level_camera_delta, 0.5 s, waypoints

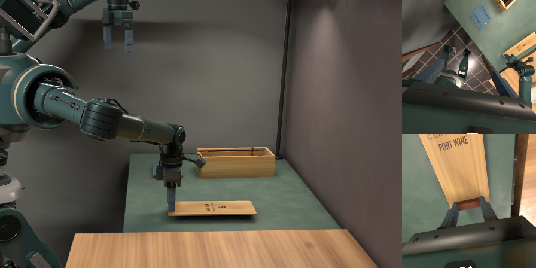R -67 607 1404, 0 100 0, 9 0 -100, 46. L -262 192 1687, 0 100 0, 67 0 -74, 110. Base. Camera 1486, 1 27 96, 100 -3 0

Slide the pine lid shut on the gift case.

R483445538500498501490 B500500500
